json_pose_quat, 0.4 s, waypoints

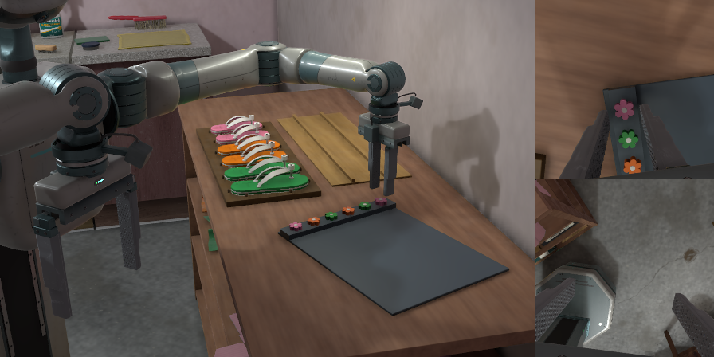R 473 -291 250, 0 0 -100, 0 -100 0, 128. L 536 590 61, 0 0 -100, 87 -48 0, 41. Base. Camera 1112 -924 753, -47 80 -38, 87 49 -3
{"right": {"position": [0.473, -0.291, 0.250], "rotation": [0.000, -1.000, 0.000, 0.001], "gripper": 0.128}, "left": {"position": [0.536, 0.590, 0.061], "rotation": [0.000, 0.862, 0.508, 0.000], "gripper": 0.041}, "base": [0.000, 0.000, 0.000]}

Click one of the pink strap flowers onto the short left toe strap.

{"right": {"position": [0.474, -0.291, 0.250]}, "left": {"position": [0.536, 0.590, 0.032], "rotation": [0.002, 0.860, 0.510, -0.001]}}
